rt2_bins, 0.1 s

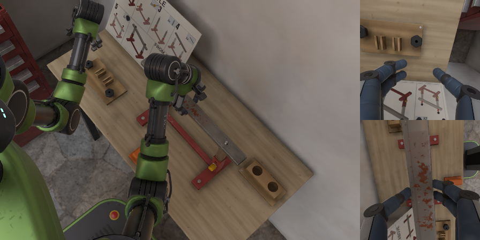R 530 85 265, 0 -20 -98, -100 0 0, 34, tips 0 -22 145, 12 28 147, -12 28 146. L 461 572 135, 0 0 -100, 0 100 0, 47, tips 0 32 145, 12 -32 146, -12 -32 146. Base. Camera 143 -264 1270, 30 29 -91, 76 -65 4

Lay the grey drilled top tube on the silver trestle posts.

0 128 128 126 128 128 128 217 128 128 128 128 128 128 128 128 128 128 128 128 128 128 128 158 128 128 128 128 128 128 128 128 128 128 128 128
